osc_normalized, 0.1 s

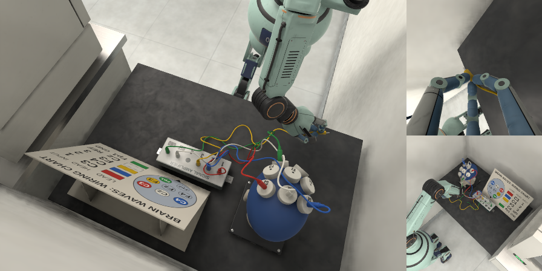R 418 221 73, -27 69 -67, 19 -65 -74, 6, tips 0 -18 147, 7 1 144, -8 0 144. Base. Camera 897 37 839, -39 -17 -91, -39 92 -1

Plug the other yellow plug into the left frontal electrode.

[0.058, -0.047, 0.147, -0.088, 0.024, 0.005, 0.95, 0.000, 0.000, 0.000, 0.000, 0.000, 0.000, 0.000, 0.000, 0.000, 0.000, 0.000, 0.000]
